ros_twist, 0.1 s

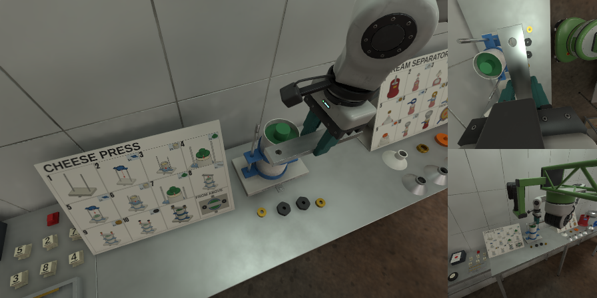R 675 -89 326, 1 0 -100, -100 0 -1, 36. Base. Camera 508 169 667, 52 -20 -83, -36 -93 0

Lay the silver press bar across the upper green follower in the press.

twist: {linear: {x: 0.150, y: -0.027, z: -0.030}, angular: {x: 0.00, y: 0.00, z: 0.00}}
gripper: {position: 0.000}
cmd_vel: {linear: {x: 0.000, y: 0.000}, angular: {z: 0.00}}
